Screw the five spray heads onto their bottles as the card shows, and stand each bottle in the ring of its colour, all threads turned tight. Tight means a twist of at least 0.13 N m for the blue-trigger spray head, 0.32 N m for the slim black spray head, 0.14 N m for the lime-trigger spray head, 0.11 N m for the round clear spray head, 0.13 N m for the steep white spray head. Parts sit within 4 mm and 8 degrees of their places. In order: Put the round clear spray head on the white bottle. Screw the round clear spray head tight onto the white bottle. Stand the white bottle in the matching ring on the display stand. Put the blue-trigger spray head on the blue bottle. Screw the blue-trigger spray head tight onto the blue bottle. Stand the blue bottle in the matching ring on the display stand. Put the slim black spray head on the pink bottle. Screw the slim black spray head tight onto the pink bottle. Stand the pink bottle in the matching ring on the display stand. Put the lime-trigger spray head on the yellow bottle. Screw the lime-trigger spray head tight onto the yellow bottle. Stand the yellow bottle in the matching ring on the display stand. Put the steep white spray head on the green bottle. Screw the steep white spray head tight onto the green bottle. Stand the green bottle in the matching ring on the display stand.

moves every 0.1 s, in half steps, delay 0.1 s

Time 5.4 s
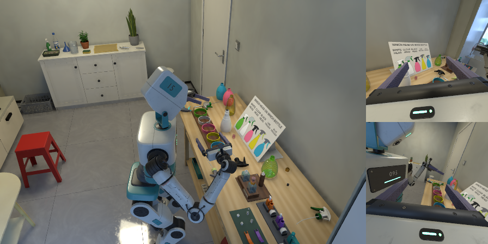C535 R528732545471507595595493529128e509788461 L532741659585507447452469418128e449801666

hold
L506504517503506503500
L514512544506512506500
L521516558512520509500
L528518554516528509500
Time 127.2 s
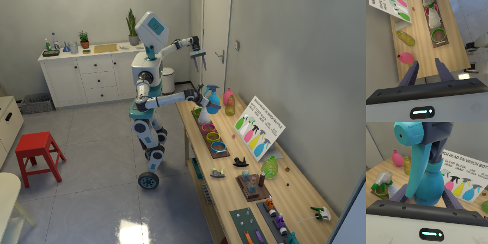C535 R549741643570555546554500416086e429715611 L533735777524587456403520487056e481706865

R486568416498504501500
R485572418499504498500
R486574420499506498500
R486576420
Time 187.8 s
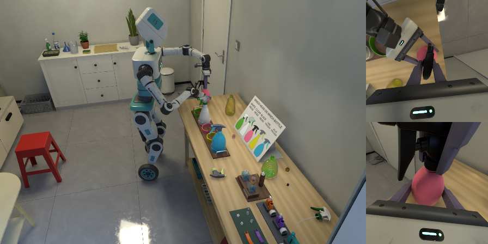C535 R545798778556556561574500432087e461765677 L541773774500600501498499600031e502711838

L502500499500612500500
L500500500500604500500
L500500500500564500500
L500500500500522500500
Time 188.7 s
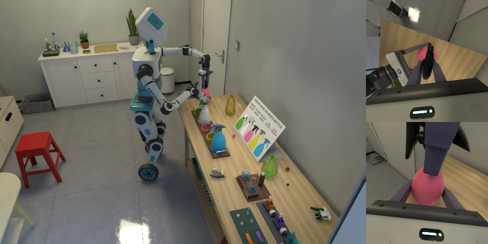C535 R545798778556556561574500432087e461765677 L541773774501600500578499563031e502711838

hold
hold
hold
L500500500500476500500
L500500500500430500500
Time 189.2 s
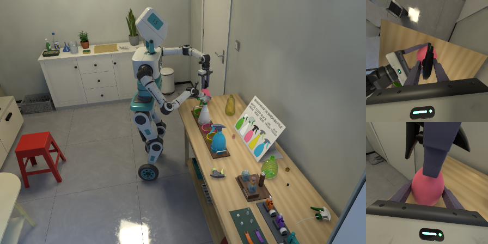C535 R545798778556556561574500432087e461765677 L541773774501600500578499563040e502711838

L500500500500400500500
L500502500500392500500
L500502500500390500500
L500500500499388498500
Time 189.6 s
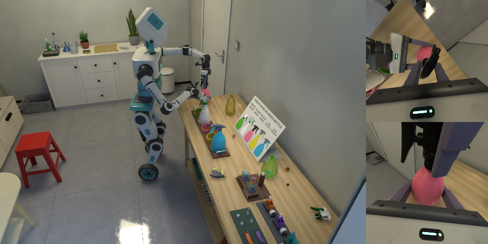C535 R545798778556556561574500432087e461765677 L541773774501600501524499597040e502711838

L500500500499388498500
L500500500498390501500
L500500500498390501500
L502500499500388500500
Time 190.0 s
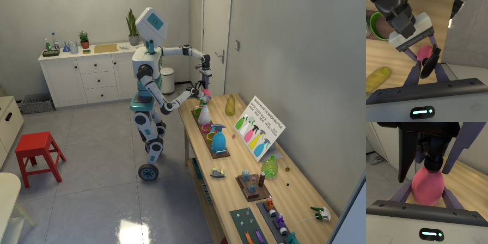C535 R545798778556556561574500433087e461765677 L541773774500600501444500583040e502711838

L502500499500388500500
L499500498499390498500
L500500500499390498500
L500500500500390500500
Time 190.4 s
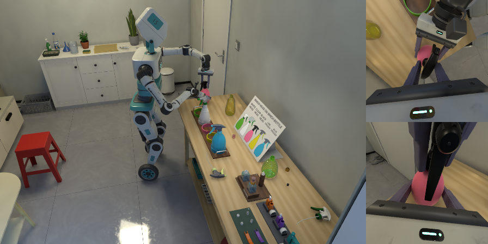C535 R545798778556556561574500433087e461765677 L541773774500600501401500514040e502710838

L502500499500388500500
L502500499500388500500
L500500500499390498500
L500500500499390498500
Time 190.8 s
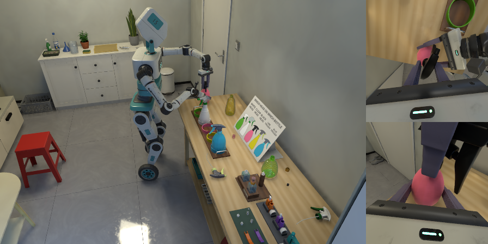C535 R545798778556556561574500433087e461765677 L541773774500600501423500436040e502710837

L501500502498388501500
L501500502498388501500
L500502500500390500500
L500502500500390500500
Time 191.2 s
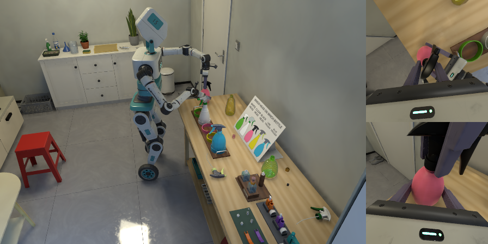C535 R545798778556556561574500433087e461765677 L541773774500600500496500400040e502710838

L502500499500388500500
L501500502500388500500
L500500500500390500500
L500500500500390500500
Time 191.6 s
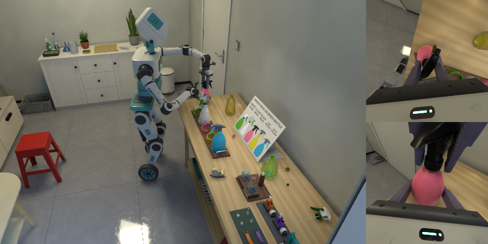C535 R545798778556556561574500433087e461765677 L541773774500600500572500430040e502710838

L500500500500390500500
L500500500500390500500
L500500500500414500500
L500500500500458500500
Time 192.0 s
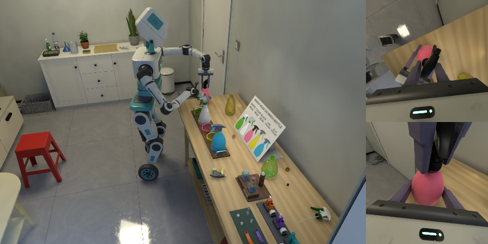C535 R545798778556556561574500433087e461765677 L541773774500600500600500506040e502710838

hold
hold
L500500500500500500490
L500500500500500500460
hold
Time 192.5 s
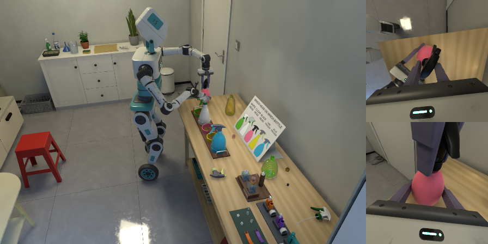C535 R545798778556556561574500433087e461765677 L541773774500600500597500524040e502710838

hold
hold
hold
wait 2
L502500499500542500500
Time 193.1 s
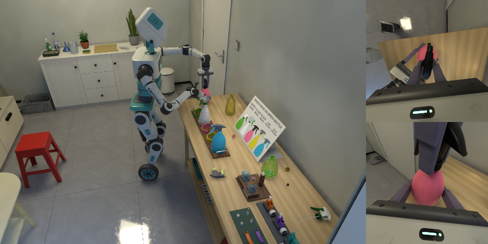C535 R545798778556556561574500432087e461765677 L541773774500600500597500524031e502710838

L502500499500586500500
L500502500500602500500
L500502500500604500500
L500502500500604500500
